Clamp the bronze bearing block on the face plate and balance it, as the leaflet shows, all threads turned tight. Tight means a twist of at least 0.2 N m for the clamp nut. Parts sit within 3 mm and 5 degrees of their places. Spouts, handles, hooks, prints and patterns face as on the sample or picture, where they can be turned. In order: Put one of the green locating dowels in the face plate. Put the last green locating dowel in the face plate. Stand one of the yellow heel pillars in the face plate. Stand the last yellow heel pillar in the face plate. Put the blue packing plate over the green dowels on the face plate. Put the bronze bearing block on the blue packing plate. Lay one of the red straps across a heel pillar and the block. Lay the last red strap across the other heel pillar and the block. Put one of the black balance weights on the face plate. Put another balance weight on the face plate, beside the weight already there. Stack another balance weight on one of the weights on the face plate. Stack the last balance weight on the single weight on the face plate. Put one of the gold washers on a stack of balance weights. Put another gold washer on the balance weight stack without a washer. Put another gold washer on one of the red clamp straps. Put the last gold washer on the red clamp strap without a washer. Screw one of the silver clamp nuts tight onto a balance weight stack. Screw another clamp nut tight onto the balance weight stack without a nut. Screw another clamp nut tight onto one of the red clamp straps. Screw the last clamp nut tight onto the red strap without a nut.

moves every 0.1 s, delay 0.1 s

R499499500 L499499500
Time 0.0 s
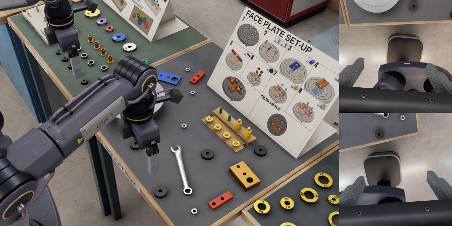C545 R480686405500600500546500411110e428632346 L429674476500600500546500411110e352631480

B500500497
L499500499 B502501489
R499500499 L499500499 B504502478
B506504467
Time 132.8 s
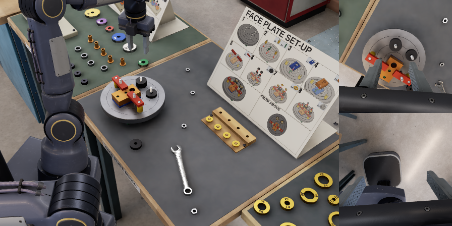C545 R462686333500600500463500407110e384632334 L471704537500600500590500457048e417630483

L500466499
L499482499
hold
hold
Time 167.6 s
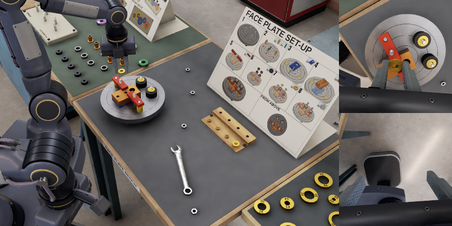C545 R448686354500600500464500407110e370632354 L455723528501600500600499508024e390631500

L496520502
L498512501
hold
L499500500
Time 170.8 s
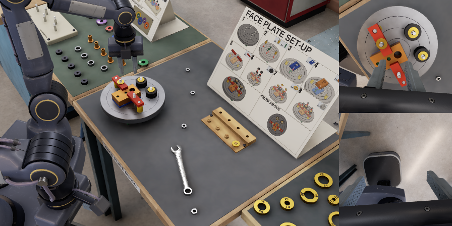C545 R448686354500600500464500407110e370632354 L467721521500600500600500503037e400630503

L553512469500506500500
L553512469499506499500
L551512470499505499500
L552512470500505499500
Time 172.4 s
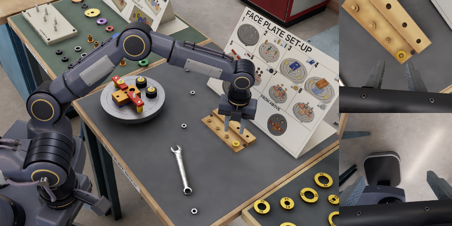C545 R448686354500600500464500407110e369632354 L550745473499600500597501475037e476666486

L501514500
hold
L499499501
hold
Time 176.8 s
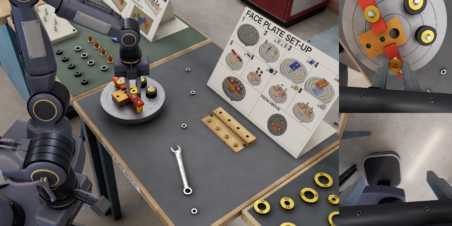C545 R448686354500600500464500407110e370632354 L466730509500600500600501508024e400631505

L499499500
hold
L499503500
L499506500
L499507501
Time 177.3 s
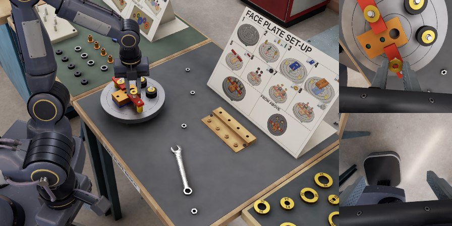C545 R448686354500600500464500407110e370632354 L466731509500600500600500508024e400631505

L500507501
L499509500
L499509500
L499506500500499499500
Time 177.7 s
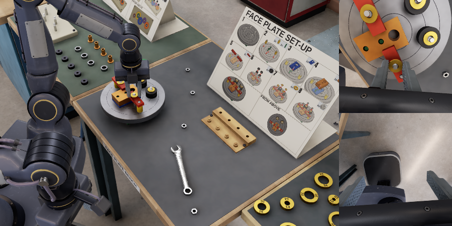C545 R448686354500600500464500407110e370632354 L466735510500600500600500508024e403631505

hold
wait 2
L499500500500500500510
L499500500500500500509
hold
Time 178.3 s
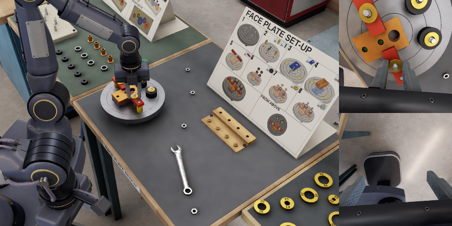C545 R448686354500600500464500407110e370632354 L466736510500600500600500509024e403631505

hold
hold
hold
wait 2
L500488501
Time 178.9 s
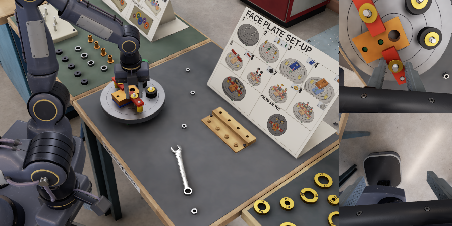C545 R448686354500600500464500407110e370632354 L466736510500600500600500509033e403631505

L501476503
L507470511
L515475521500499500496
L526488534500498500500
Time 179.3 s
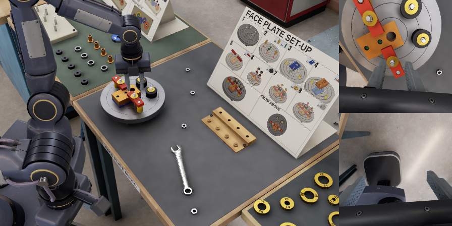C545 R448686354500600500464500407110e370632354 L470725514500600500600500509033e401631505

L532503543500497501500
L535512547500497501500
L536514549501497500500
L535514548501497499500
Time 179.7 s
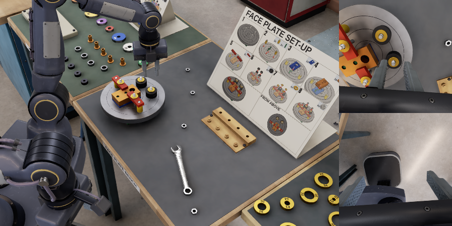C545 R448686354500600500464500407110e370632354 L482728530499600499599501513029e416632505

L536515549501497499500
L536515548500497499500
L536515549500497499500
L535514548501497499500e542535522
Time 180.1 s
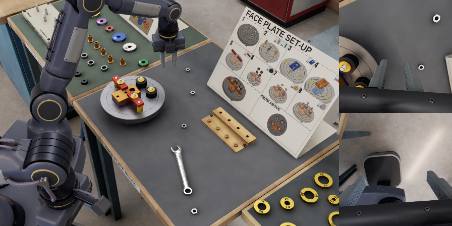C545 R448686354500600500464500407110e370632354 L500735553499600499598501518029e444643511

L534514546501497499500
L530516541501497499500
L526520534
L515522520500499499500
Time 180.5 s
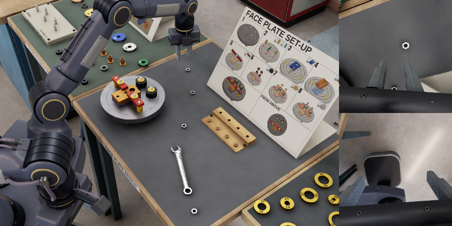C545 R448686355500600500464500407110e370632354 L513742571499600500598501521029e458661520

L506521509500499499500
L501513502
hold
L499499499
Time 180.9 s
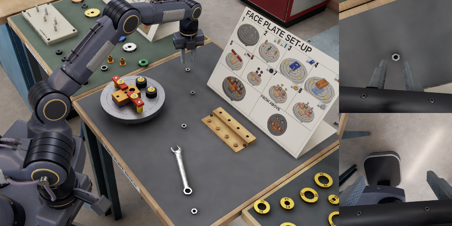C545 R448686355500600500464500407110e370632354 L515749573500600500598500522029e461665522

hold
L499500500500499500500
L499505500500494500500
L499511500500489500500
L499517499500488500500
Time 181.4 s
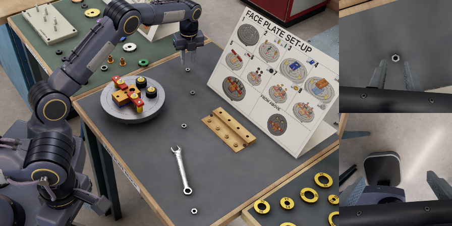C545 R448686355500600500464500407110e370632354 L515750573500600500596500528029e461666523

L499520499500490500500
L499519499500494500500
L499513500
hold
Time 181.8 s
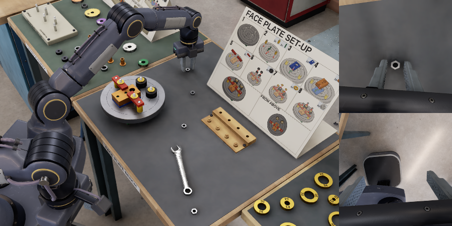C545 R448686355500600500464500407110e370632354 L515759573500600500592500539029e463670523

L499501500
hold
L499499499500500500471
hold
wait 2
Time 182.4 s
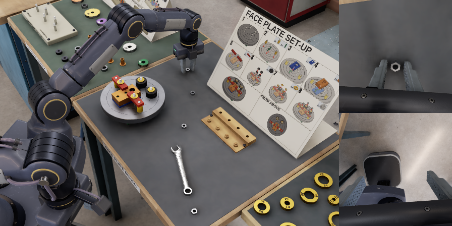C545 R448686355500600500464500407110e370632354 L515760573500600500592500539026e464670523

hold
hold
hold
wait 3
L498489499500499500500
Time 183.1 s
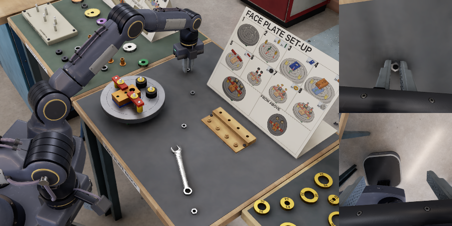C545 R448686355500600500464500407110e370632354 L515760573500600500592500539015e464670523

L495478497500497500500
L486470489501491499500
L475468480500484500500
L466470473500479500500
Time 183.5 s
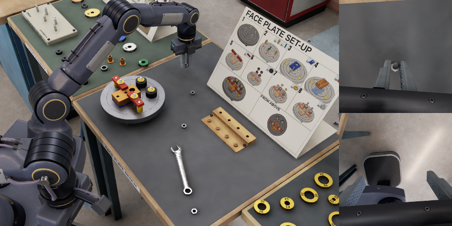C545 R448686355500600500464500407110e370632354 L512751570500600500588499547015e461664521

L461474468500475500500
L458476466500473500500
L458476466499473501500
L459476467499473501500
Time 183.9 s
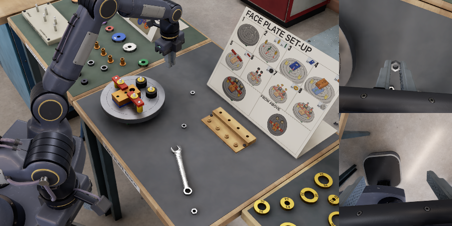C545 R448686354500600500464500407110e370632354 L494739555501600500562499579015e443642509

L458476467500473501500
L460477468500474500500
L462480469500475500500
L468490475499479501500
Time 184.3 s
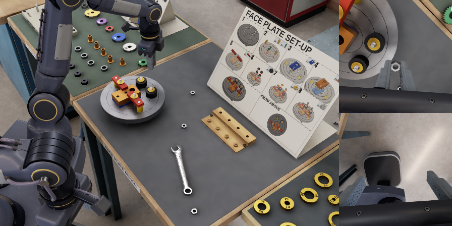C545 R448686354500600500464500407110e370632354 L479731543501600500532499595015e426634505

L477503483499485501500
L487513490500491501500
L494516495
L498510499500499500500
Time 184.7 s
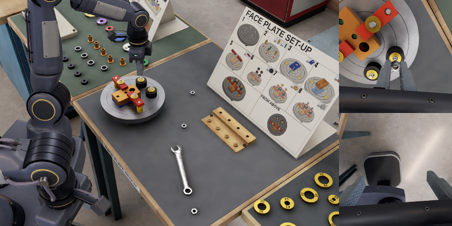C545 R448686354500600500464500407110e370632354 L471734537500600500513500599015e414631505

L499504500
hold
L499499500
L499499500
L500502500
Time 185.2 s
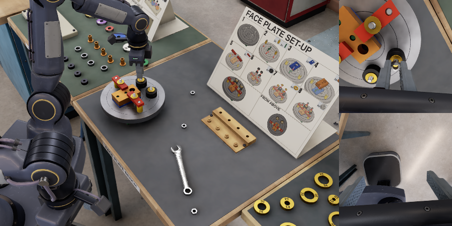C545 R448686354500600500464500407110e370632354 L471735537500600500513500599015e414631505

L500506500
L499508500
L499507500
L499504500
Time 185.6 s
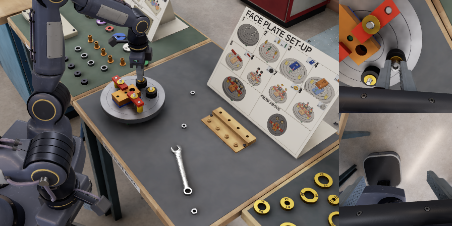C545 R448686354500600500464500407110e370632354 L471738537500600500513500599015e417632505

hold
hold
L498501500500513500500
L498501500500527500500
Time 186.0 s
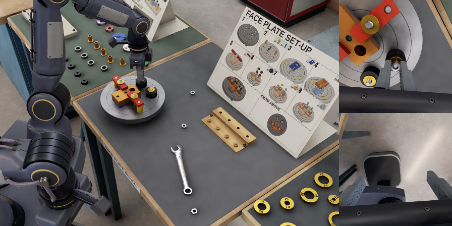C545 R448686354500600500464500407110e370632354 L471738537500600500519500598015e417632505

L498501500500542500500
L498501500500555500500
L498501500500560500500
L499501500500561500500
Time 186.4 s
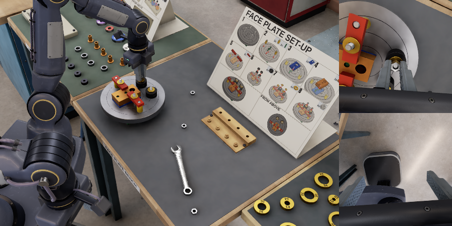C545 R448686354500600500464500407110e370632354 L471738537500600500579500561015e417632505

L499501500500562500500
L499501500500563500500
L499501500500561500500
L499501500501561500500
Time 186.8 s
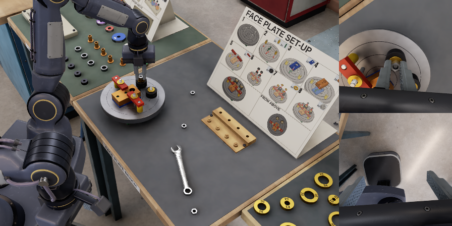C545 R448686354500600500464500407110e370632354 L471738537500600500597500477015e417632505

L499501500501561500500
L499501500500563500500
L499501500500562500500
L499501500500563500500
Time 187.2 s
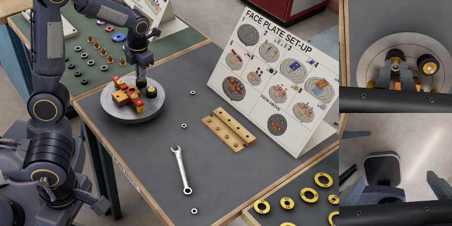C545 R448686354500600500464500407110e370632354 L471738537500600500554500416015e417632505

L499500500500562500500
L499500500500562500500
L499500500500562500500
L499500500500560500500
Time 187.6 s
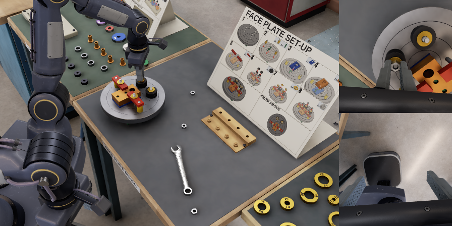C545 R448686354500600500464500407110e370632354 L471738537500600500457500409015e417632505

L499500500500562500500
L499500499500561500500
L499500499500561500500
L499500499500561500500
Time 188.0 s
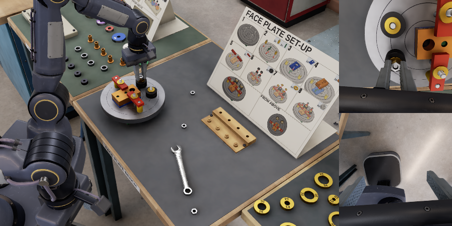C545 R448686354500600500464500407110e370632354 L471738537500600500406500466015e417632505

L499500499500560500500
L499500499500558500500
L499500499500550500500
L499500499500536500500
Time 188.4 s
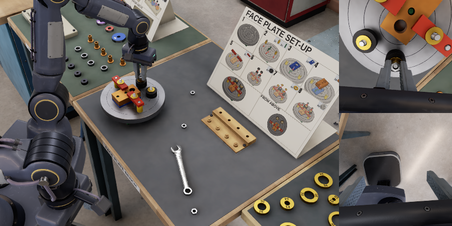C545 R448686355500600500464500407110e370632354 L471738537500600500416500555015e417632505

L499500499500520500500
hold
hold
hold
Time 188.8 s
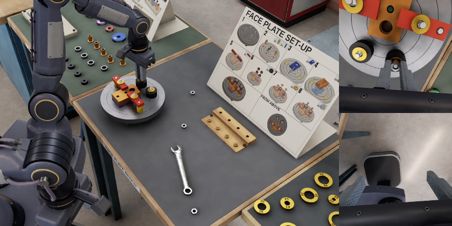C545 R448686355500600500464500407110e370632354 L471738537500600500427500569015e417632505

L499500499500499500511
hold
hold
hold
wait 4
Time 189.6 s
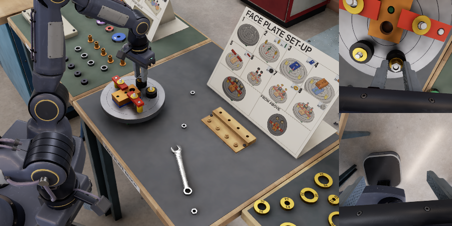C545 R448686354500600500464500407110e370632354 L471738537500600500427500569026e417632505

L498499501500494500500
L498499501500484500500
L499499500500469499500
L500499499500453499500
